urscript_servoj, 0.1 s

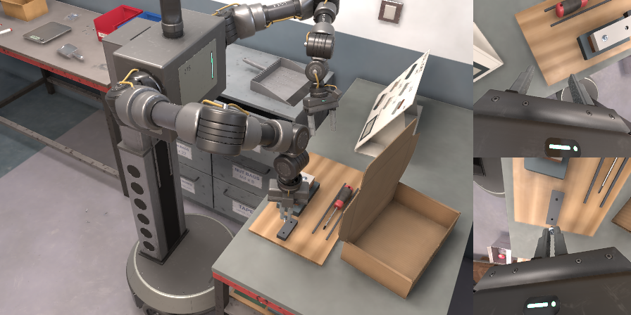R joints 109 20 -126 102 -58 12 -121, 524 -182 108, 0 0 -100, 93 36 0, 9. L joints 105 45 -111 127 -55 -14 -52, 495 206 145, 32 -28 -90, -66 -75 0, 68. Torso joints 777. Base. Camera 813 -1037 1114, -35 66 -66, 88 47 0
servoj([1.9107, 0.3435, -2.1978, 1.7879, -1.0104, 0.2093, -2.1053]) # right
rq_move(234) # right
servoj([1.8295, 0.7786, -1.9439, 2.2186, -0.9659, -0.2437, -0.9162]) # left
rq_move(98) # left
set_torso([0.777])
set_base([0.000, 0.000, 0.0000])

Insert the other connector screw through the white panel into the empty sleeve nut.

servoj([1.9376, 0.3087, -2.1941, 1.7914, -1.0058, 0.2373, -2.2420]) # right
rq_move(239) # right
servoj([1.8289, 0.7799, -1.9440, 2.2174, -0.9651, -0.2430, -0.9186]) # left
set_base([0.000, 0.000, -0.0003])
